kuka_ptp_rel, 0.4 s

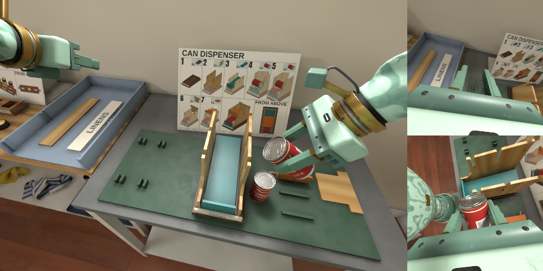R joints 86 48 -64 123 -106 92 -44, 403 -92 226, -2 54 -84, 100 2 -2, 53. L joints 103 86 -73 132 86 -81 75, 504 367 325, 82 2 -57, 2 -100 0, 36. Torso joints 292. Base. Camera 163 16 508, 67 14 -73, 20 -98 0

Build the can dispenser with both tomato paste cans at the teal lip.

R: PTP_REL {A1 19.12, A2 -28.66, A3 -14.34, A4 -17.93, A5 -7.69, A6 17.85, A7 4.92}
R: GRIP(43.2)
L: PTP_REL {A1 0.04, A2 -0.14, A3 0.02, A4 0.04, A5 0.02, A6 -0.20, A7 0.18}
